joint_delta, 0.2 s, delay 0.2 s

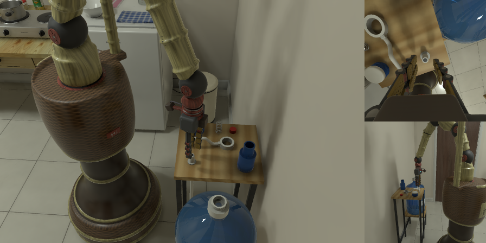R joints -17 20 33 102 0 25 -7, 503 144 74, 0 0 -100, 41 -91 0, 42. Torso joints 248. Base. Camera 1001 -329 853, -55 48 -69, 66 75 -1

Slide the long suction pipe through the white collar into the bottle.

R500505502497501497499500 B500500500
